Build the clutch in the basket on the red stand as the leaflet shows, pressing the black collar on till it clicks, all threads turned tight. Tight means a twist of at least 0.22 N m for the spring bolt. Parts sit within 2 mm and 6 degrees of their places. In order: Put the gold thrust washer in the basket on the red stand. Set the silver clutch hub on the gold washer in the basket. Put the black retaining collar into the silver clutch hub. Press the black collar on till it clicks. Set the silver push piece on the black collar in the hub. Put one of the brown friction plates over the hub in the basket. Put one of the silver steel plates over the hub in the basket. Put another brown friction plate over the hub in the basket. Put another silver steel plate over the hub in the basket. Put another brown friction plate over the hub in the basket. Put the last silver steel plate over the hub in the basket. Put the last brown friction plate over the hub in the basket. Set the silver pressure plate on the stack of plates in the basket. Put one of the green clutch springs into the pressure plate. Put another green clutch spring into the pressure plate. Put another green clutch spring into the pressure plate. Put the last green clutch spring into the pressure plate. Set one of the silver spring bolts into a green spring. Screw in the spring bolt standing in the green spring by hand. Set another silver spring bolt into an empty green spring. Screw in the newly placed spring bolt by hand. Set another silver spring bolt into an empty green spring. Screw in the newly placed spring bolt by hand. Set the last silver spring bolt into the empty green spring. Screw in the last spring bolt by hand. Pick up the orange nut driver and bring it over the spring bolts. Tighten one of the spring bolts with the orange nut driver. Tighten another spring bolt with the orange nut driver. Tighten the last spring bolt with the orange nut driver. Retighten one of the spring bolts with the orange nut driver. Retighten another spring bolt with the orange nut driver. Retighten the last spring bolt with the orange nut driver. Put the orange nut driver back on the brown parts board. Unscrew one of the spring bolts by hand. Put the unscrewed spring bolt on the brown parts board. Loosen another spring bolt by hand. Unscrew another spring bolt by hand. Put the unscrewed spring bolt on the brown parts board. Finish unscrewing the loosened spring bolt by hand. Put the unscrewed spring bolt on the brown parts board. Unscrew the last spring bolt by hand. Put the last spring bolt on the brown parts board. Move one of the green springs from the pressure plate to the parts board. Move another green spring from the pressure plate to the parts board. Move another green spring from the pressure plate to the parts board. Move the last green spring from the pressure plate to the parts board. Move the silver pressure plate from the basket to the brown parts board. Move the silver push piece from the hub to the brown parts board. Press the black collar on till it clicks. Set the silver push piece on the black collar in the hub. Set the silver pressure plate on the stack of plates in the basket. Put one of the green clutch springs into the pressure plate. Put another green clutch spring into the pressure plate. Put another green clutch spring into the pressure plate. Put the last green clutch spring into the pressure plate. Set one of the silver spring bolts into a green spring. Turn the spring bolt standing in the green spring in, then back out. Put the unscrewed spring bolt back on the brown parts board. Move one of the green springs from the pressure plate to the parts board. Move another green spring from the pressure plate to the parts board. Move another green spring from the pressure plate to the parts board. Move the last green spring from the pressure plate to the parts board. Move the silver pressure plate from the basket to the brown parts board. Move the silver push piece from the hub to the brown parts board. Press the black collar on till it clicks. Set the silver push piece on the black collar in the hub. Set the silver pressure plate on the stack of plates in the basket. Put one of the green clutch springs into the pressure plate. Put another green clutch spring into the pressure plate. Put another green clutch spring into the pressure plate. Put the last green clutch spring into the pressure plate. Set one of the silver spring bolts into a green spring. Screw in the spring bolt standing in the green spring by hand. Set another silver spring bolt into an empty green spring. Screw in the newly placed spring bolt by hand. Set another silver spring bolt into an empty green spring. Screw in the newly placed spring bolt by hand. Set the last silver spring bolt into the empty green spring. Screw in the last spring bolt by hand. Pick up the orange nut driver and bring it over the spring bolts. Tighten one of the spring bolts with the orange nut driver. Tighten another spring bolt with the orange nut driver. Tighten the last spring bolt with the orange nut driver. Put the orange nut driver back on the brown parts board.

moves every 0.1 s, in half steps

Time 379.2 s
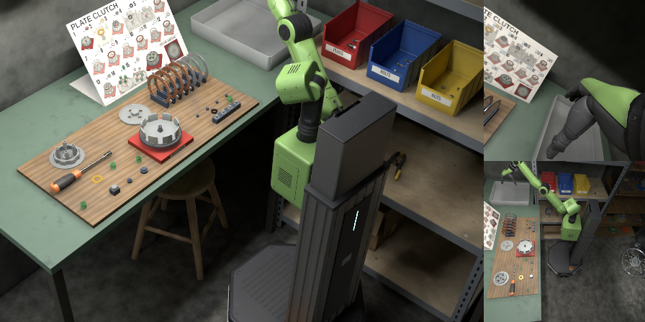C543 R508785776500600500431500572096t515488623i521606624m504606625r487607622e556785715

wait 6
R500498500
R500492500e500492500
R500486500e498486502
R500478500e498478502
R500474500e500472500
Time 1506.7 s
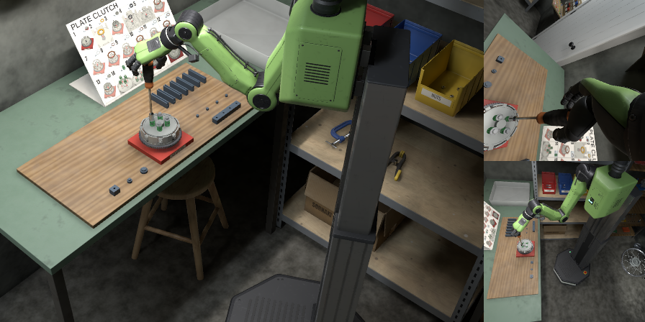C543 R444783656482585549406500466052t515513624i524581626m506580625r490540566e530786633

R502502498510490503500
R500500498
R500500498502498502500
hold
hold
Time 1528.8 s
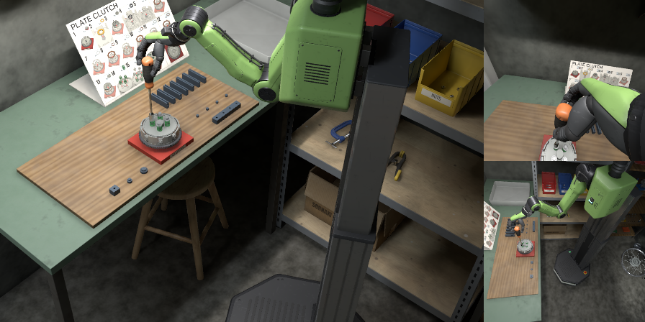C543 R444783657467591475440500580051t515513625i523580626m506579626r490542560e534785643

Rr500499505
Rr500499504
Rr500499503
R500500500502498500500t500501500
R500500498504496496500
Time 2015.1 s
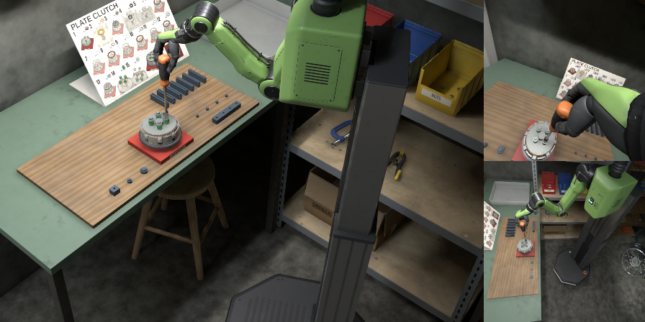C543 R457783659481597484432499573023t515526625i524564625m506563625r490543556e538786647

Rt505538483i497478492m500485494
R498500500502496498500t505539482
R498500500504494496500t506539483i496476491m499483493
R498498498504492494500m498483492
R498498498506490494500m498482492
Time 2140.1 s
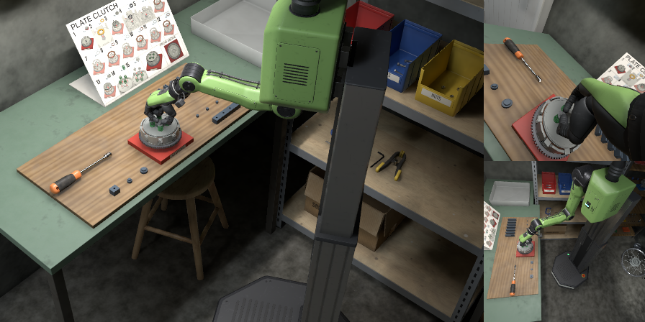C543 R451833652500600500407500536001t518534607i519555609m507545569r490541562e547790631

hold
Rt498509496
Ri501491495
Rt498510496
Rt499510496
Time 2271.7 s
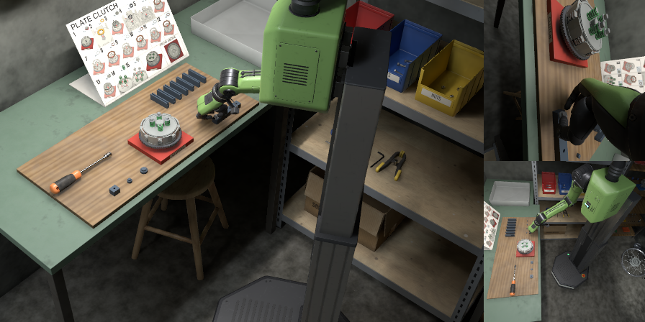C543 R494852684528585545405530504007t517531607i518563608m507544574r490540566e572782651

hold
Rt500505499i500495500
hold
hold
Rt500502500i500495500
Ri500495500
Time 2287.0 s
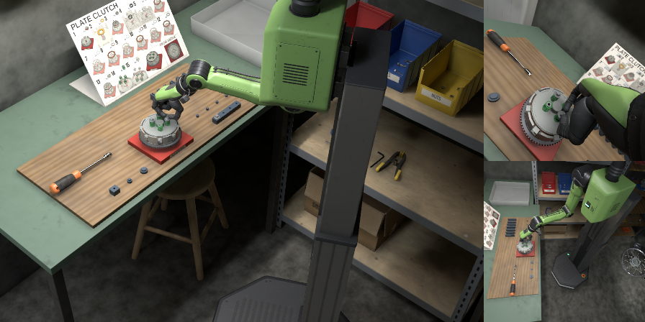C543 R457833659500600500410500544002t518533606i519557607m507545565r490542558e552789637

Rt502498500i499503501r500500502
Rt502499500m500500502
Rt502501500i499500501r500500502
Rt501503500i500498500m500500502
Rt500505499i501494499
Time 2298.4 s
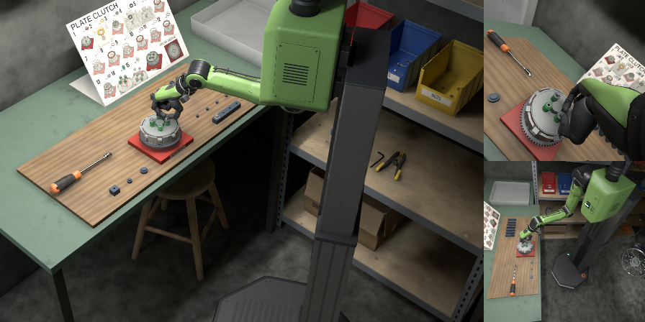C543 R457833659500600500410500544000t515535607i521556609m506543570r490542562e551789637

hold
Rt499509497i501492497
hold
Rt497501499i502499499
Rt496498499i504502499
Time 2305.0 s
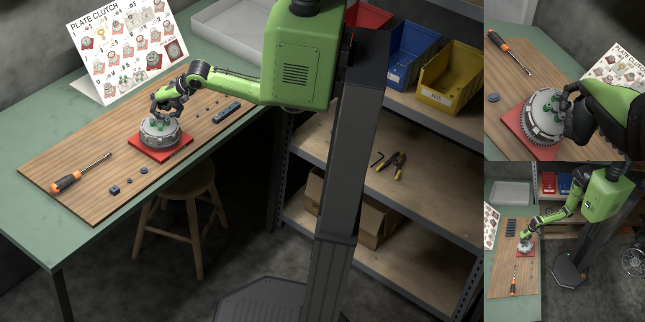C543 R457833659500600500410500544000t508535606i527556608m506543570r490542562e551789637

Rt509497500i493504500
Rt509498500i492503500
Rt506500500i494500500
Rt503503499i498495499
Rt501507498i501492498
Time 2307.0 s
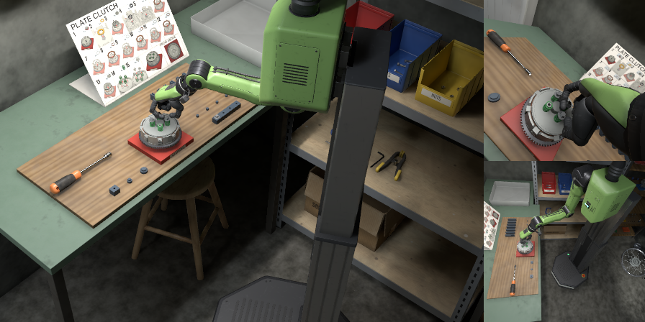C543 R457833659500600500410500544001t510534606i526558608m506543570r490542562e551789637

Rt509497500i491504500
Rt507499500i493501500
Rt504502499i497497499
Rt502505499i500493499
Rt501508498i501491498
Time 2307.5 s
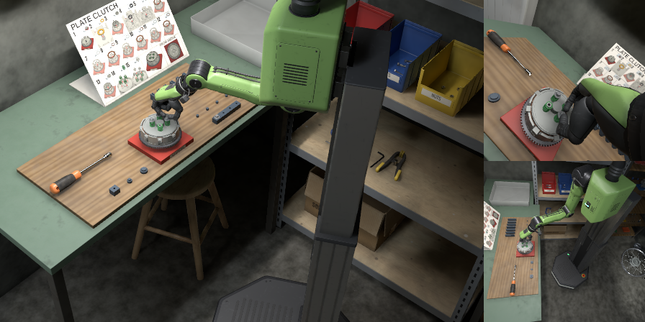C543 R457833659500600500410500544000t519535606i519556608m506543570r490542562e551789637

Rt499506498i501493498
hold
Rt498507497
Rt498507497i502493497
Rt497507497
Rt498508497i503493497
Rt498508497
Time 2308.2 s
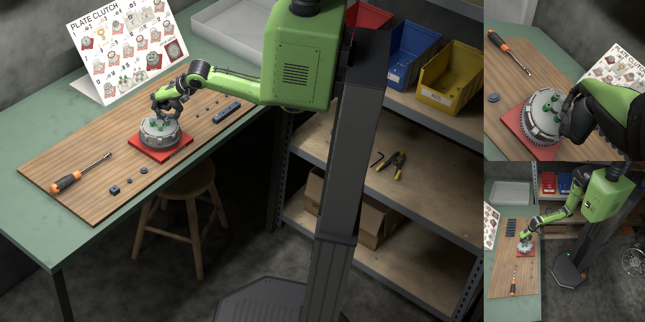C543 R457833659500600500410500544000t515536607i521555609m506543570r490542562e551789637

Rt499508497i501492497
Rt500508497
Rt497501499i501499499
Rt496498499i503502499
Rt496498499i503503499
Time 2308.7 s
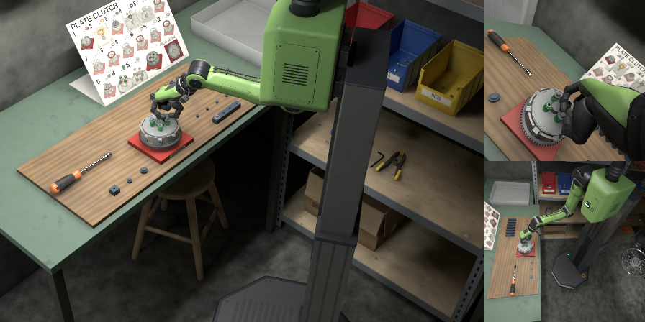C543 R457833659500600500410500544000t510537606i526554608m506543570r490542562e551789637

Rt500497500i501504500
Rt505497500i496505500
Rt509497500i492504500
Rt509498500i492503500
Rt505500500i495499500
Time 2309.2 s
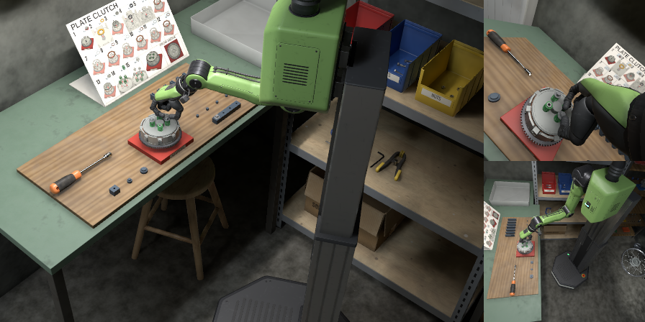C543 R457833659500600500410500544004t517533606i520560608m506543570r490542562e551789637

Rt502504499i499494499
Rt500507498i500491498
Rt499507498i501491497
hold
Rt498507498
Ri502493497
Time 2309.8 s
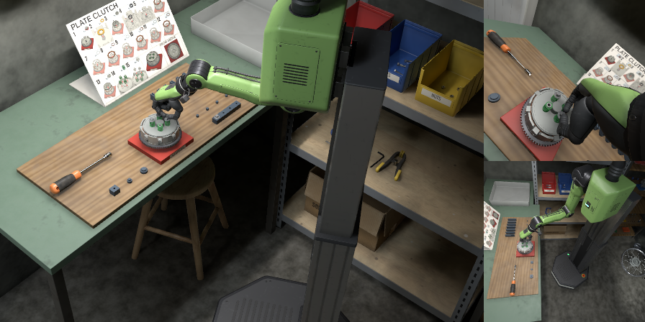C543 R457833659500600500410500544000t518535607i519556608m506543570r490542562e551789637

Rt498507497
Rt498508497i503493497
hold
Rt498508497i501492497
Rt500508497i500492497
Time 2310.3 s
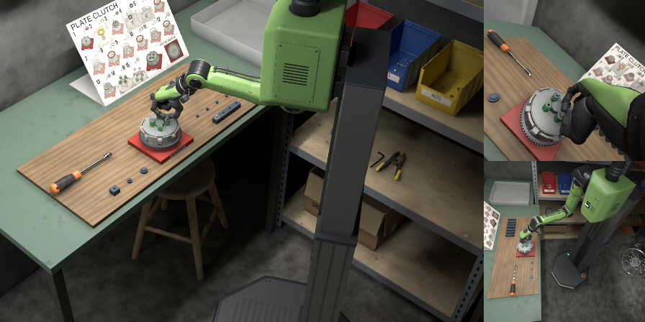C543 R457833659500600500410500544000t513536607i523555609m506543570r490542562e551789637

Rt497502499i502498499
Rt496499499i503501499
Rt495498499i503503499
Rt498497500i502504500
Rt503497500i498504500
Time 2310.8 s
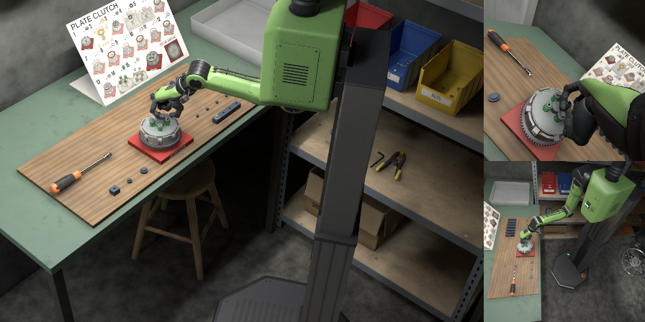C543 R457833659500600500410500544000t508535607i527556608m506543570r490542562e551789637

Rt508497500i493504500
Rt510497500i492503500
Rt507499500i494500500
Rt503502499i497496499
Rt501506498i500492498
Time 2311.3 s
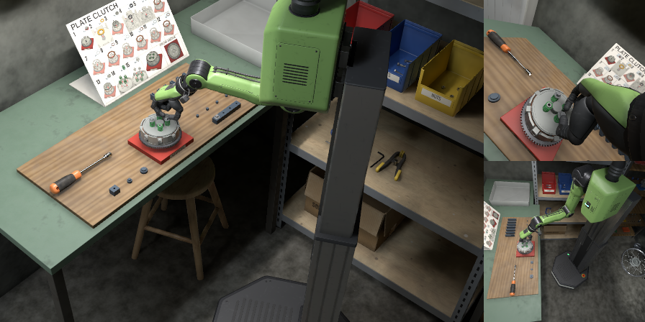C543 R457833659500600500410500544003t518533606i518559608m506543570r490542562e551789637

Rt500508498i501491498
Rt499506498
hold
Rt498507497i502494497
Rt498507497
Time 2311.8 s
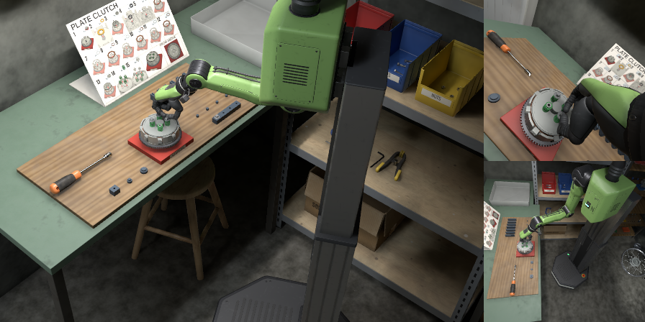C543 R457833659500600500410500544000t517535607i519556609m506543570r490542562e551789637

Rt498508497i503493496
Rt498508497
Rt498508497i501492497
Rt498508497
Rt500508497
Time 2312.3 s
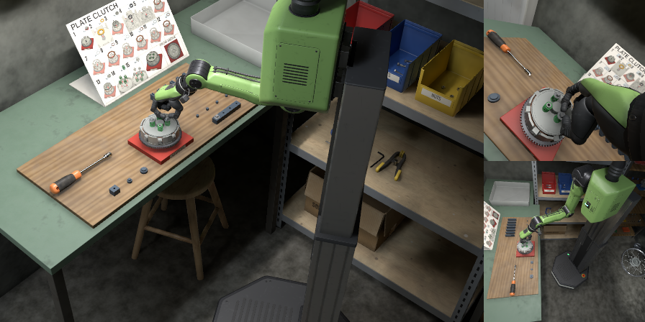C543 R457833659500600500410500544000t512537607i524554609m506543570r490542562e551789637

Rt497501499i503499499
Rt495498499i504502499
Rt496498499i504503499
Rt501497500i500504500
Rt506497500i495504500
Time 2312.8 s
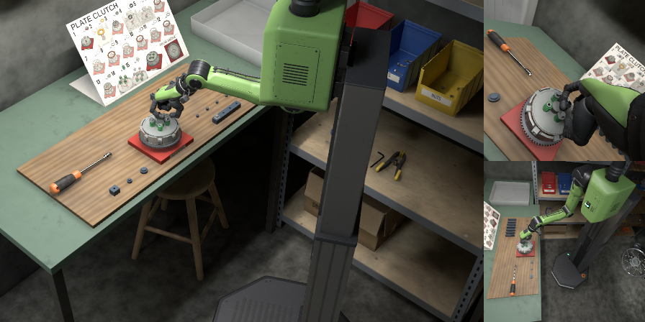C543 R457833659500600500410500544000t509535606i527557608m506543570r490542562e551789637

Rt509497500i491504500
Rt508498500i492502500
Rt505501499i496498499
Rt502505499i500494499
Rt500508498i501491498
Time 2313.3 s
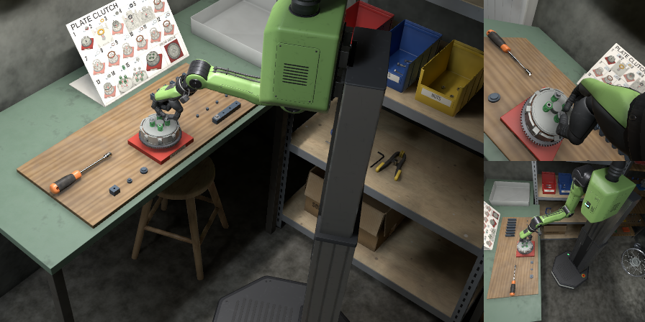C543 R457833659500600500410500544000t519535606i519556608m506543570r490542562e551789637

Rt499507499i501492498
hold
Rt499506498
Rt498507497i502493497
Ri503493497
Rt498508497
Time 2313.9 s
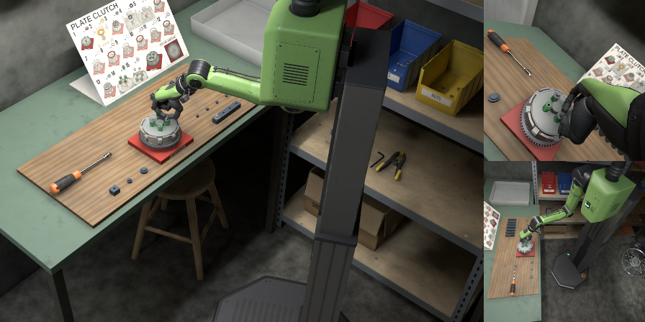C543 R457833659500600500410500544000t516535608i521556609m506543570r490542562e551789637

Rt498508496
Ri500492496
Rt499508496i500492496
Rt497501499i502498499
Rt495499499i503501499
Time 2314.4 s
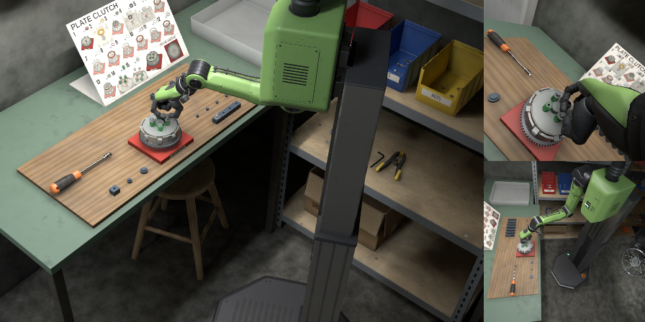C543 R457833659500600500410500544000t511537607i525553608m506543570r490542562e551789637

Rt496498500i503503500
Rt499497500i502504500
Rt504497500i497505500
Rt508497500i493504500
Rt509498500i491503500
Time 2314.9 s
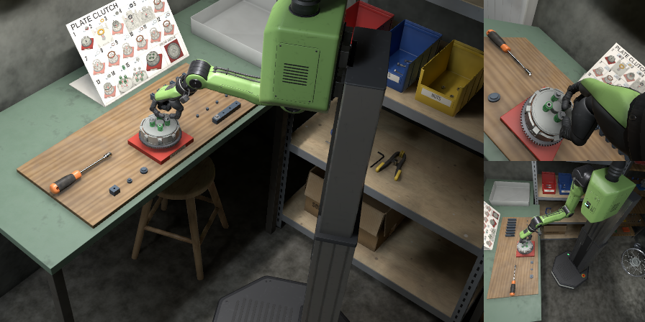C543 R457833659500600500410500544003t514533606i522560608m506543570r490542562e551789637

Rt506500500i494499500
Rt503503499i498495499
Rt501507498i501492498
Rt501508498i502491498
Rt499506498i501493498
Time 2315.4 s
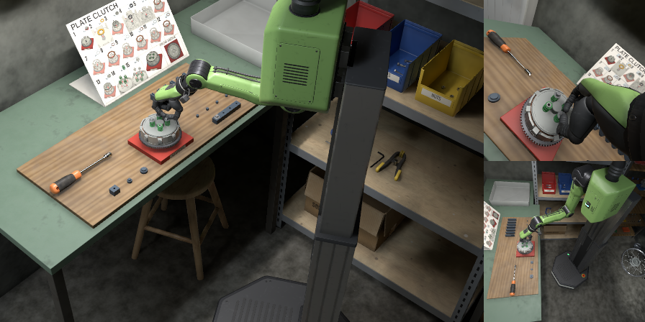C543 R457833659500600500410500544000t519535607i519556609m506543570r490542562e551789637

hold
Rt498507497i502494496
Rt498507497
Rt497508497i502493497
Ri501493497
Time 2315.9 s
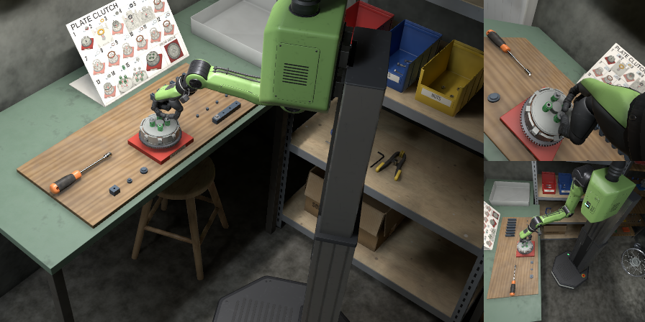C543 R457833659500600500410500544000t515535607i521555609m506543570r490542562e551789637

Rt498508497i501492497
Rt500508497
Rt500508497
Rt496500499i502500499
Rt495498499i503503499
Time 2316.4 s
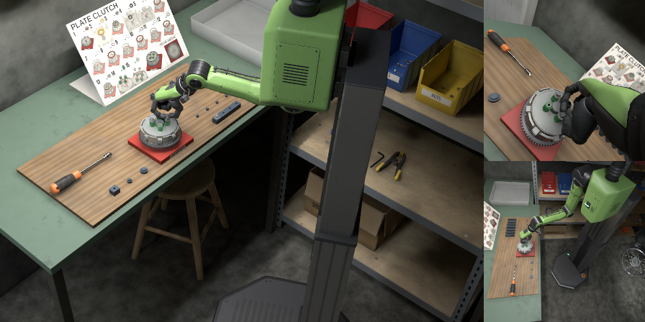C543 R457833659500600500410500544000t510538607i525554608m506543570r490542562e551789637

Rt497497499
Rt502497500i499505500
Rt507497500i495504500
Rt510497500i492503500
Rt507499500i493501500
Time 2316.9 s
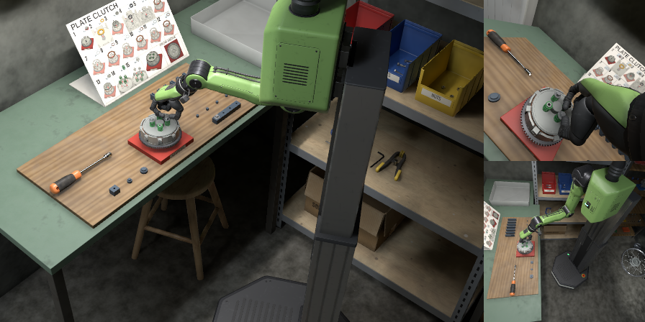C543 R457833659500600500410500544004t516533606i521560608m506543570r490542562e551789637

Rt504502499i496497499
Rt501505499i499493499
Rt500507498i501491498
Rt499506499
Ri501494497
Rt499507498i502494497
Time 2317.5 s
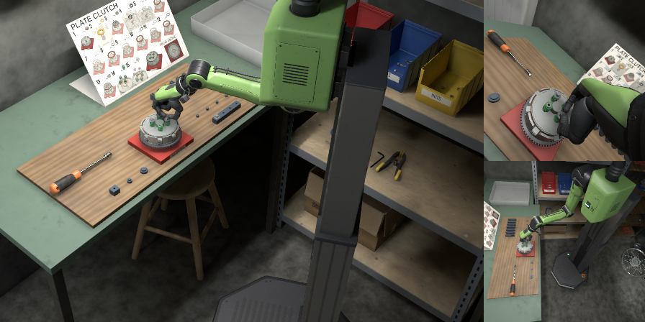C543 R457833659500600500410500544000t517535607i519556608m506543570r490542562e551789637

Rt498507497
Ri503493497
Rt498508497
Rt498508497
Ri500492497
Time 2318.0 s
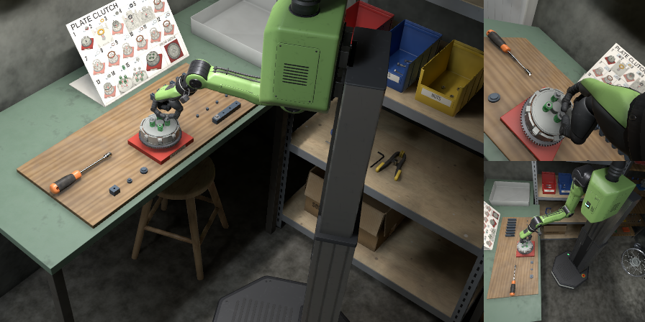C543 R457833659500600500410500544000t513537607i523555609m506543570r490542562e551789637

Rt499508497
Rt497501499i502499499
Rt496498499i503502499
Rt496497499i503503499
Rt500497500i501504500
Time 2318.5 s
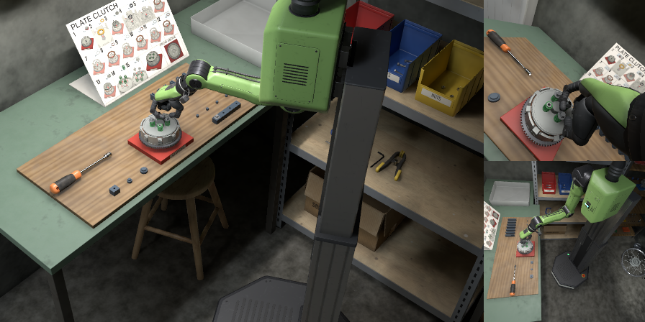C543 R457833659500600500410500544000t508535606i527556608m506543570r490542562e551789637

Rt505497500i496505500
Rt509497500i492504500
Rt509498500i492503500
Rt505501500i495499500
Rt502504499i499494499
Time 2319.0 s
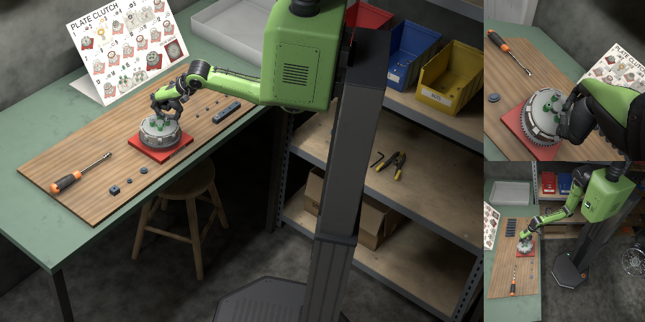C543 R457833659500600500410500544003t518533606i519560608m506543570r490542562e551789637

Rt501507498i501491498
Rt499507498i501491497
hold
hold
Rt498507497i502494497
